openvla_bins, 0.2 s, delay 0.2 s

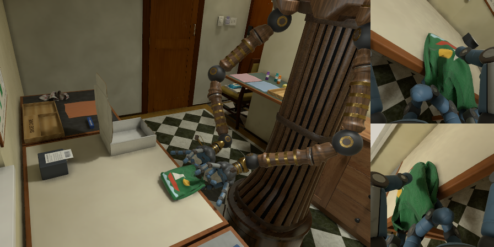R 12 237 1275, -75 49 -44, 10 75 66, 57, tips 0 -69 180, 146 0 157, 0 7 177, 26 0 113. L 77 292 1184, -91 36 -20, -22 -84 -50, 67, tips 0 77 179, 146 0 157, 0 -10 179, 26 0 113. Base. Camera 1568, 9 -88 -47

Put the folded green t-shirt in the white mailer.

128 128 128 128 128 128 56 128 131 130 128 128 128 128 128 128 128 128 128 128 128 128 128 128 128 87 128 128 128 128 128 128 128 128 128 128 128 128 128 128 128
